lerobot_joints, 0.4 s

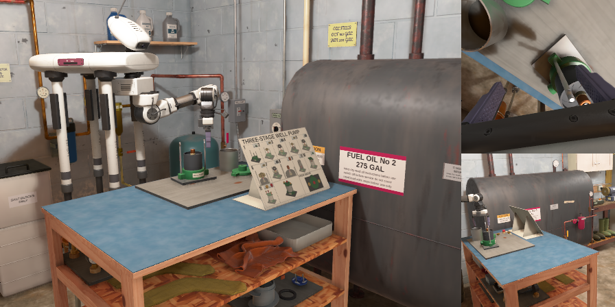R joints -51 101 78 130 73 92 83, 582 -95 170, 0 0 -100, 29 -96 0, 109. Torso joints 673. Base. Camera 1122 -1962 542, -22 95 -21, 97 22 -1
{"j1.pos": -51.4, "j2.pos": 101.4, "j3.pos": 77.9, "j4.pos": 129.8, "j5.pos": 73.4, "j6.pos": 91.7, "j7.pos": 83.1, "grip.pos": 99, "t1.pos": 673.4, "forward.pos": 0.0, "left.pos": 0.0, "turn_left.pos": 0.0}

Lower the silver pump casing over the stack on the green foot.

{"j1.pos": -61.3, "j2.pos": 98.4, "j3.pos": 79.4, "j4.pos": 124.5, "j5.pos": 77.0, "j6.pos": 94.0, "j7.pos": 98.6, "grip.pos": 99, "t1.pos": 673.5, "forward.pos": 0.0, "left.pos": 0.0, "turn_left.pos": 0.0}
